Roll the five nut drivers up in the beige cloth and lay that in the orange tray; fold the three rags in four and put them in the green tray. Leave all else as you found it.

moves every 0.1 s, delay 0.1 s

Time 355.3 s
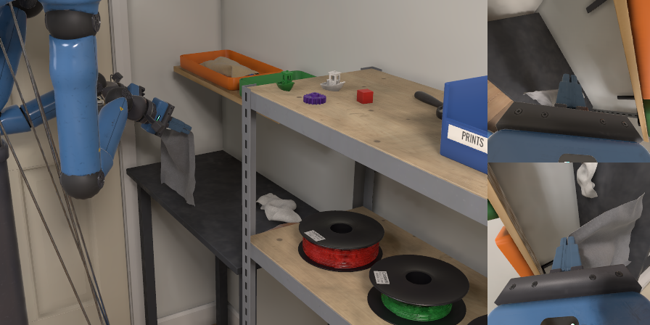C521 R457661727574550544457587475002e403657626 L432661771575550544565434463002e318650711

R500502500 L500502501
R501505500 L500505502501501501500
R504509500 L502509504503502502500
R507513501 L504513505503502502500
R509515503 L506515507503502502500
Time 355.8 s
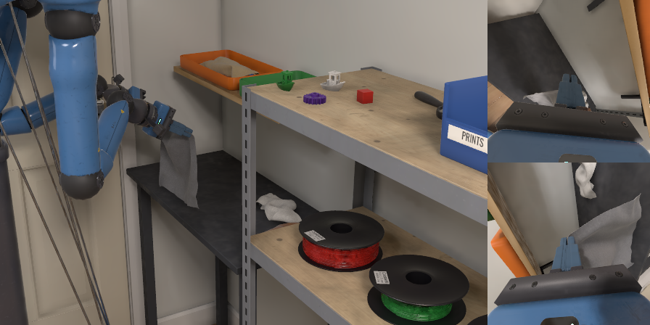C521 R459665727575550544457587475002e402657625 L432665772575550543566437460002e319650710

R511516505 L509516509503501502500
R514515507 L512515510502501501500
R515514509 L514515510
R515513510 L515513510
R515513509 L515513509
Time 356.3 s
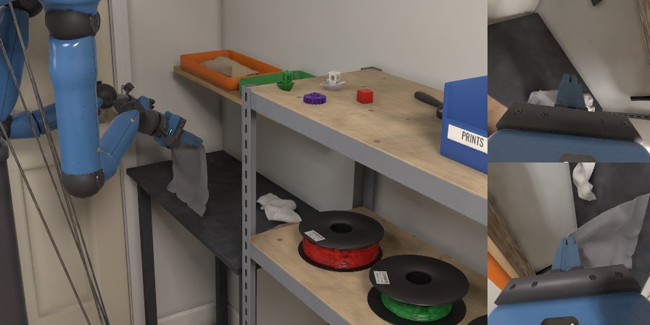C521 R467673731575550544457587475002e403657629 L439673778575550544566439457002e326653713

R516513509 L515513509
R516513509 L516514509
R515513509 L516514510
R515513509 L515513510
R515514509 L515513509
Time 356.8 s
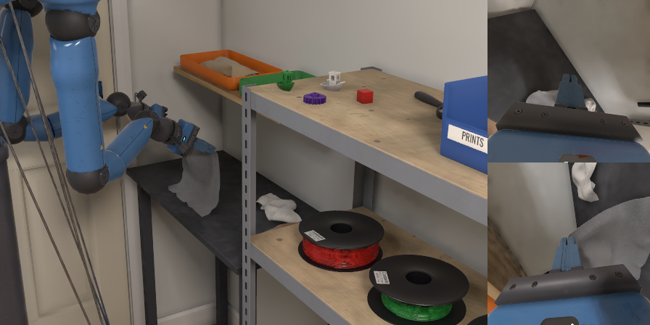C521 R476681737575550544457587475002e405657636 L448681783575550544566439457002e335656718

R516513510 L515513509
R516513510 L515514509
R516512509 L516513509
R515513509 L516512510
R516513509 L516512510
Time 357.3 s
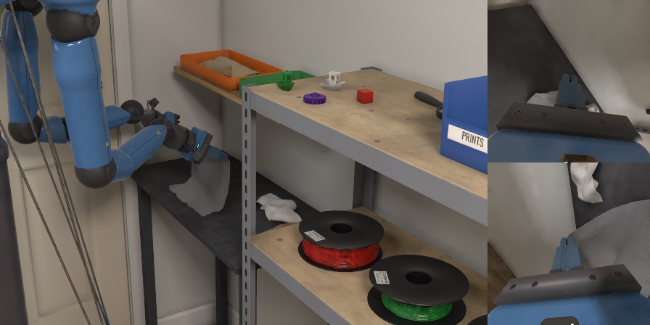C521 R485689742575550544457587475002e408657643 L457688788575550544566439457002e344657723

R516512510 L516513509
R516512510 L516512509
R516511509 L516512510
R516511509 L516512510
R514511508 L514511508
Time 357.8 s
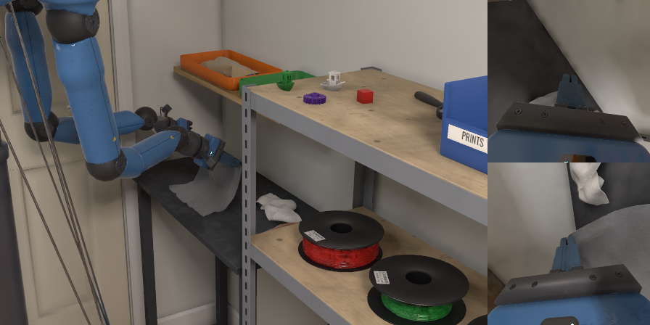C521 R494696747575550544457587475002e413655651 L467696794575550544566439457002e354657729

R512509507 L511509507
R508505505 L508505505
R505503503 L505503503
hold
hold
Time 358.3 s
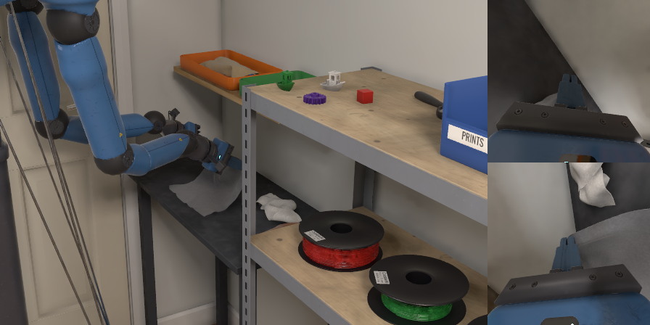C521 R498699750574550544457587475002e416654656 L471699796575550544566439457002e358657731

hold
hold
hold
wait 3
R497500498 L497500498
R494500496 L494500496
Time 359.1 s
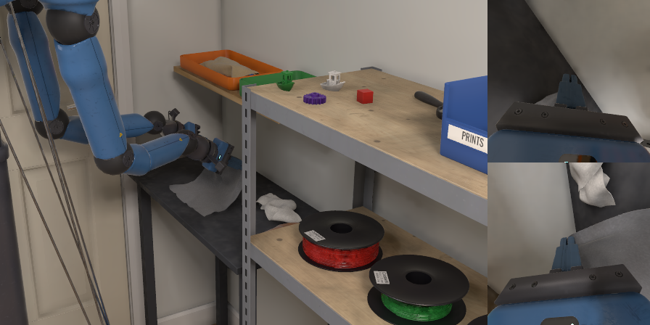C521 R498699750574550544457587475002e416654655 L471699796575550544566439457002e358657731

R490501493 L490502493
R487502490 L487503491
R483505488 L483504488
R480507487 L480507486
R480509487 L480509487
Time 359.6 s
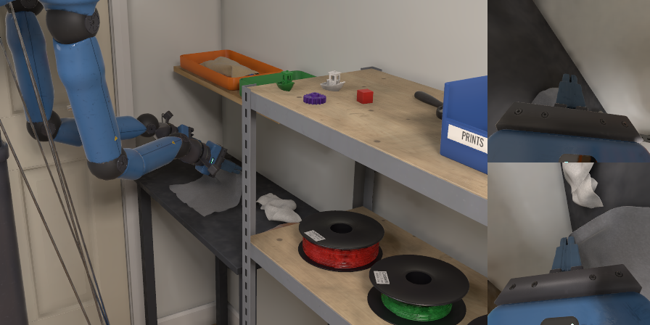C521 R491701745574550544457587475002e411656648 L463701791575550544566439457002e350657726

R481511487 L481511488
R482512488 L482512488
R483513489 L483513488
R483513490 L484513489
R485513490 L484513490
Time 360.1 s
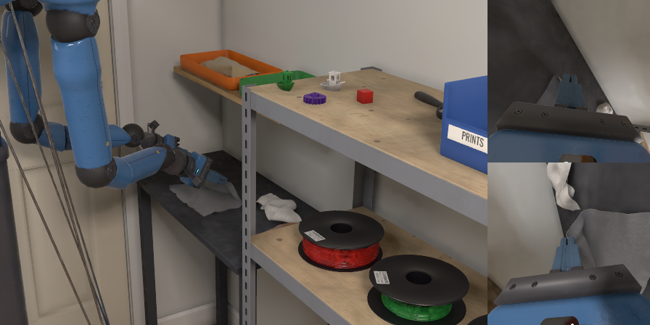C521 R480707738575550544457587475002e407657640 L453707784575550544566439457002e341657722

R487512491 L486511491
R489510492 L489510493
R492507495 L492507495
R495504498 L495504497
hold
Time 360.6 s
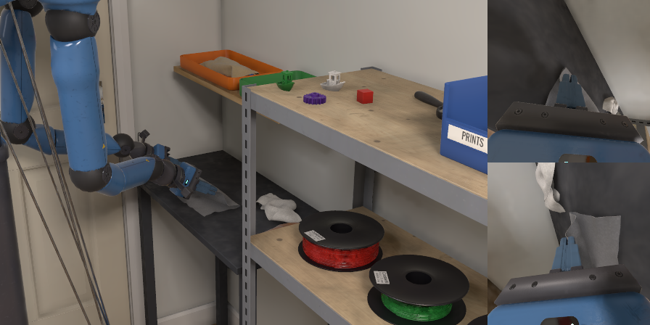C521 R474713734574550544457587475002e405657637 L447712780575550544566439457002e336656719

R500500499
L500500500
hold
hold
hold
R500501499 L499500499
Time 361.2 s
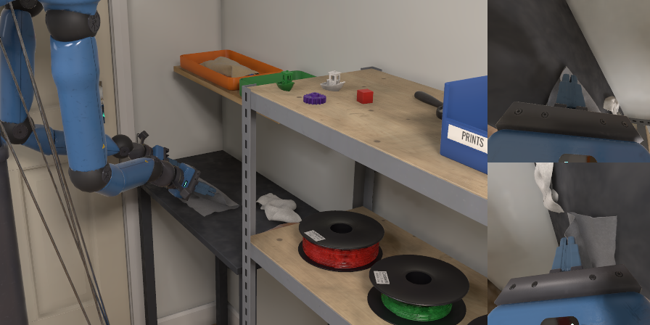C521 R474713734574550544457587475002e405657637 L447713780575550544566439457002e336656719

R499502497499500501500 L498501497
R499502495 L498502496
R499502495 L498502495501500499500
R499503496499500501500 L497503495
R499503496 L497503495
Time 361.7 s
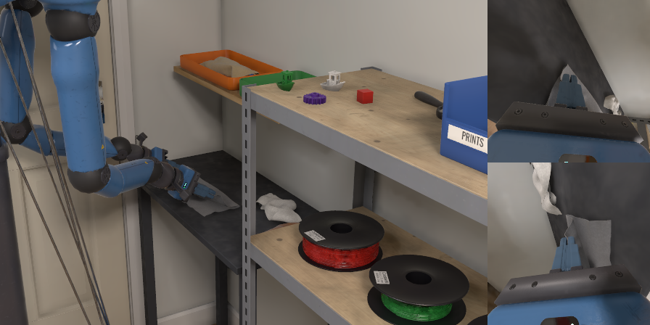C521 R473714732574552543455585474002e405657635 L445714778575549544566439456002e335656719

R499502496499500501500 L498502496
R499502496 L498502496500500499500
R500503495500500502500 L498503496
R499503495 L498502495
R499503496499500501500 L498502495
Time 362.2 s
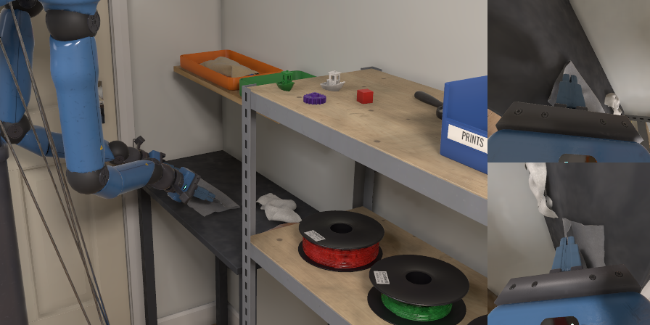C521 R473716729572554543453584473002e404657634 L444715776576548544565438456002e333655719

R499503496499500501500 L498502496501500500500
R499503496499500501500 L497503496
R499503496499500501500 L497503496500500499500
R499502496499500501500 L498502496
R499502495499500501500 L498502496
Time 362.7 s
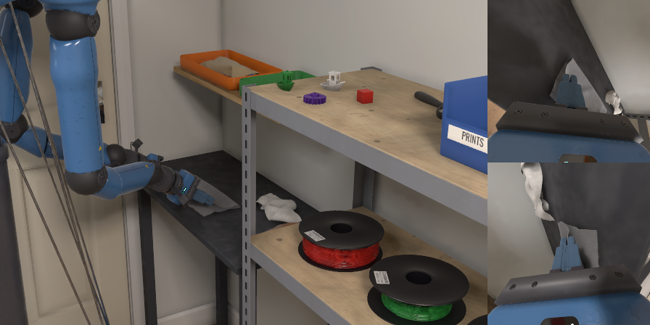C521 R472718727571557542451582471002e403657632 L443717774576547544564438456002e332655719

R499503496499500501500 L497503496
R498504496499500502500 L497504496
R498504496 L498504497
R498504496499500501500 L498503497
R498504496499500501500 L497503496
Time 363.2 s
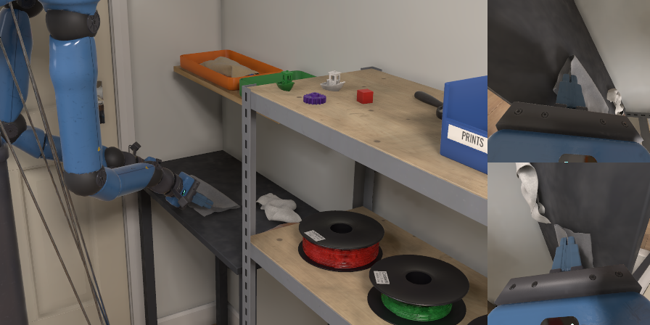C521 R472720725569559541449581470002e403657631 L442719772576547544564438456002e331655719

R498503496499500501500 L497503496
R498503496499500502500 L498503497
R498504496 L498503497
L498503497
R499501500
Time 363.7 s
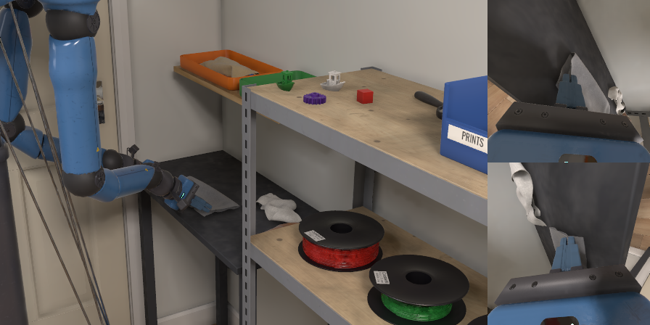C521 R471722723568561540447579469002e403657630 L440720770576547544564437456002e330655719

L499501500
hold
R500499500500500500513 L499500500501500500516
hold
L500501500
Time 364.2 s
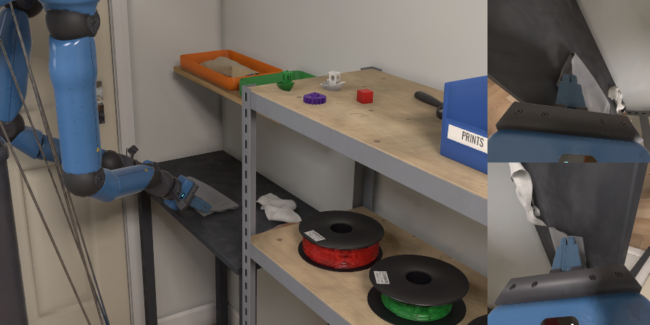C521 R470722723568561540447579469006e403657630 L440720770577546545564438455006e330655719

hold
hold
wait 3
R498499499 L498498500
R496498497 L495497499
R494497495 L492496498
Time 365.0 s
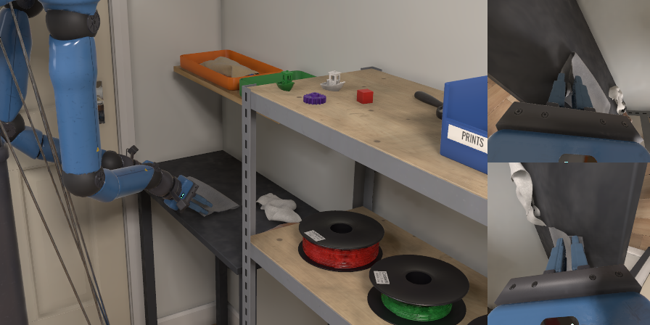C521 R470721723568561540447579469015e402657629 L440720770576547545564438455018e329654719

R491495494 L490495498
R490495493 L489494498
R491496493 L488495498
R493497495 L491495499
R495497497 L494497499
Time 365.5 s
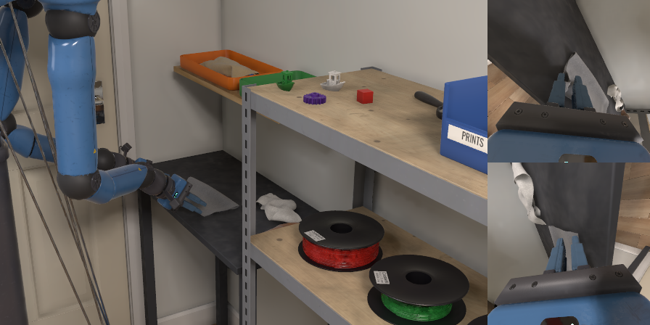C521 R465719719568561540447579469015e401657624 L434718769576547545564438455018e323653716

hold
hold
hold
hold
R499498501500501502529 L500498501498499501518
R499497502501503504500 L499497502497498502500
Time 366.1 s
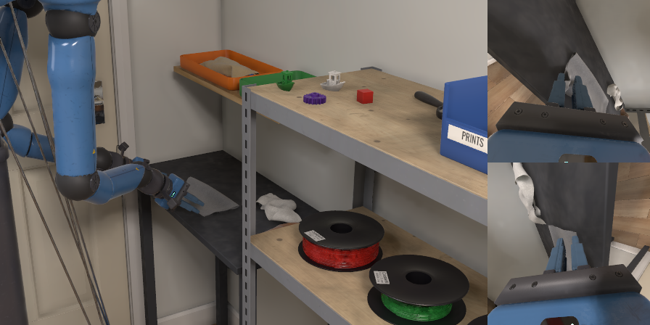C521 R464719719568562540447579469015e401657624 L433717768576547545564438456018e323652715

R499494503502505506500 L499496504496498503500
R499492504502507508500 L499494506494497504500
R499490506503509511500 L499491507491496505500
R499489507503510513500 L499491507490496506500
R498488507503511513500 L499491507490496506500
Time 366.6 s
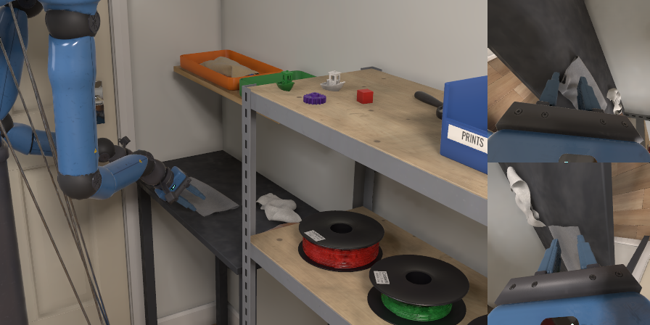C521 R464715721562570534431570481044e402657628 L432714771570558543571438467036e324653714

R498487507504511513500 L499490507490495506500
R498488507504510513500 L499490507490495506500
R498488508503511513500 L498491507490495506500
R498490508503512512500 L499491507490495506500
R499491509503512511500 L501492507490495506500
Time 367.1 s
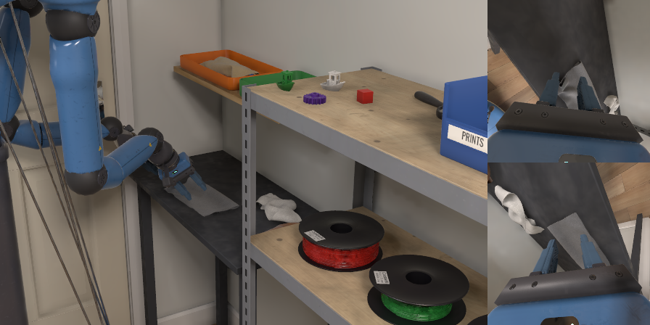C521 R462708725550582528414551502044e405657635 L432709775558573535581442486036e330654715

R500494509502513510500 L502494507490494505500
R501496509502515509500 L503495507491494504500
R500498509502515508500 L504497506491494504500
R500498510502515508500 L505497506491493504500
R500498510502515508500 L504497506491493504500
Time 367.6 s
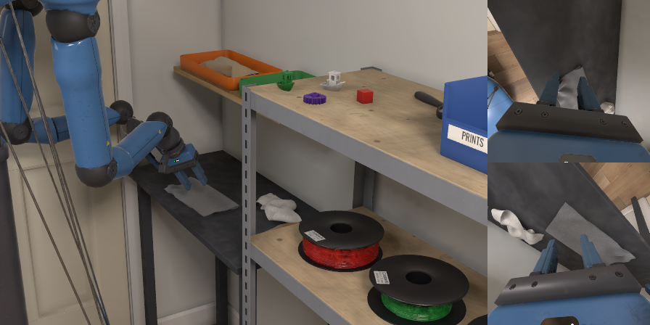C521 R462706730541589520411535528044e409656646 L433706779548584527586449505036e339656720

R501498510502515508500 L504497506491494504500
R501498510502515508500 L504496506491494505500
R500498510501515508500 L505496505491494505500
R500498510501515508500 L505496505492494504500
R500498510502515508500 L504496506492493504500
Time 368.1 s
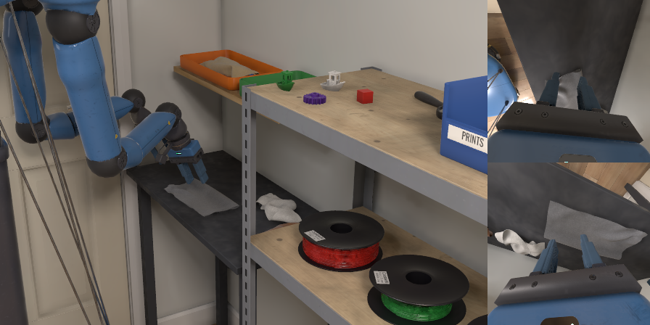C521 R463704736531594512419520555044e414654657 L436704782538591517588459524036e349657726

R500498510502515508500 L504496506491493504500
R500498510502515508500 L504496505491494504500
R500498511502515508500 L505496505491494504500
R499498511502515508500 L504497506491494504500
R499497509502513507500 L504497505492494504500
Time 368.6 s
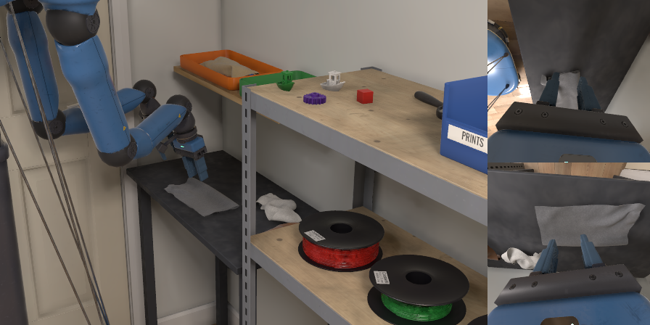C521 R463704742519598508436506577044e419650666 L438702785529595506586471541036e359656734

R500498507501511506500 L503497504494495503500
R500499505501508504500 L502497502496497502500
R500498504501505502500 L501498501497498501500
hold
hold
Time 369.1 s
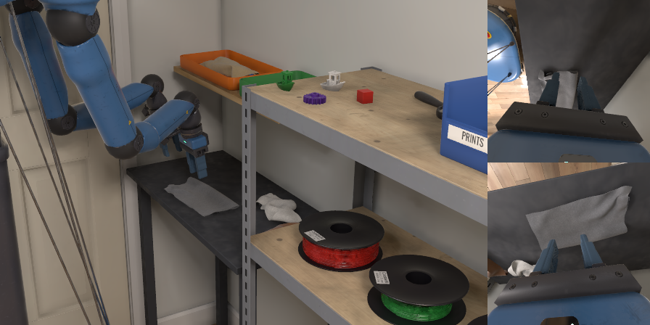C521 R463703745513599507449500586044e421648669 L440701787525597498584479549036e363655738

R500500499500500501500
R500500500
hold
R499501501500500500497
R499507503499499501497
